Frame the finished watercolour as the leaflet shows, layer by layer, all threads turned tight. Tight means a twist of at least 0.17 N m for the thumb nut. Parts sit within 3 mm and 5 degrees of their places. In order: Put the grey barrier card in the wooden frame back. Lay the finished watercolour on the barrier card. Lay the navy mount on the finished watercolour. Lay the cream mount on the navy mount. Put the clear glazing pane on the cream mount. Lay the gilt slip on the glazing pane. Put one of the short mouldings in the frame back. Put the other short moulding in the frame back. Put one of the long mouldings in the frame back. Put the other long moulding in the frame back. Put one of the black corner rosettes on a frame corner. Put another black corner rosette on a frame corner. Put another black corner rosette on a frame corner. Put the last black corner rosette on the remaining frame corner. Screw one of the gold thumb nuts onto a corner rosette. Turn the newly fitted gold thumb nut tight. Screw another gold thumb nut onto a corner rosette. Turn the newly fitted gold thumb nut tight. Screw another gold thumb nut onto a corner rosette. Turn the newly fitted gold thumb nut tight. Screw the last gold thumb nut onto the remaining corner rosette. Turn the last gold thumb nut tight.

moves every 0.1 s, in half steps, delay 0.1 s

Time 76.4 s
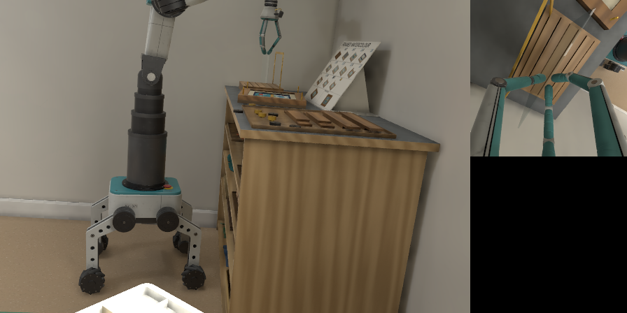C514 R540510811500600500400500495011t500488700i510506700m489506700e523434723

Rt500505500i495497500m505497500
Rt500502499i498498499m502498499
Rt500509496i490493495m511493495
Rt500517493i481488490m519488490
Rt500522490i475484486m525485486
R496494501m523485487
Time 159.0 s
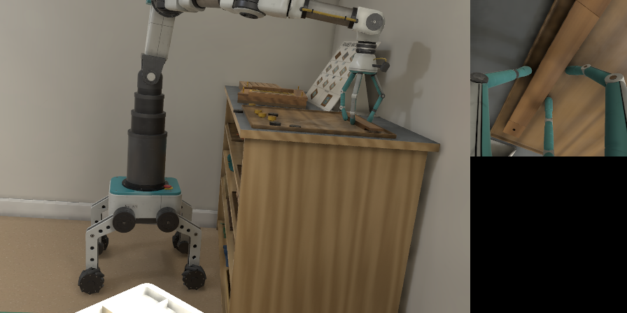C514 R600554611500600500400500495068t500459699i535520700m465520699e510470617

hold
Rt500507499i495497499m504497500
Rt500511499i494495499m505495500
Rt500514498i492493498m506493499
Rt500517497i492490498m507491499
Rt500518496i492488498m507488498
Rt500520495i493486497m508486497
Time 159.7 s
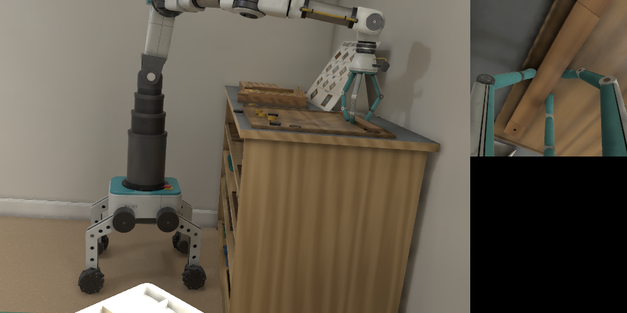C514 R600554611500600500400500495047t500469700i524516700m475516700e510470617

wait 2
R497482503
R497464503
R497436503
R496418504
R491416508
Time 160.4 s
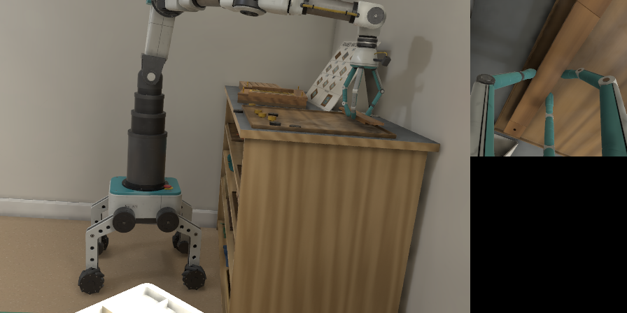C514 R600548611500600500400500495047t500469700i524516700m475516700e510468617

R487426515
R478444526
R467460541e481484482
R451476565500502500500e471488472
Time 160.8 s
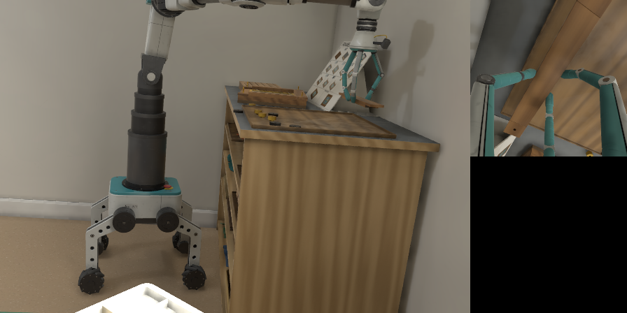C514 R598537614501600500400501495047t500469700i524516700m475516700e508464615

R433488587
R420494605501504501500
R414496610501504501500
R414496613501504501500
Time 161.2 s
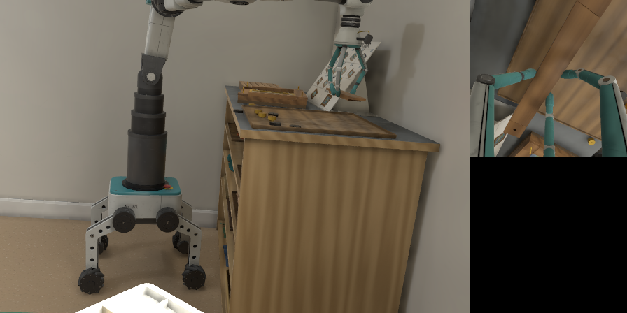C514 R588535628501600500400501497047t500469700i524516700m475516700e500462609

R412496614501504501500
R412496614501504501500
R414496613501504501500
R414498613501504501500e493496496
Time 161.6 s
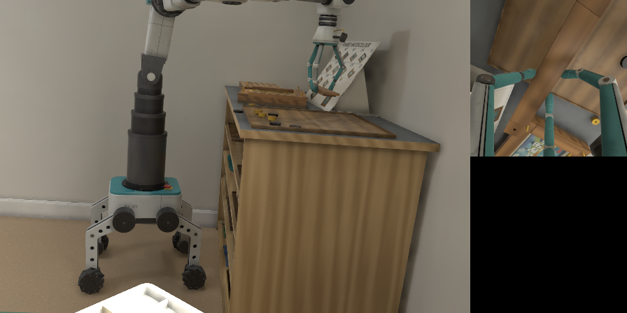C514 R574535646501600500400501499047t500469700i524516700m475516700e494463605

R414498613501504501500
R414496613501504501500
R414496613
R415496612501504501500
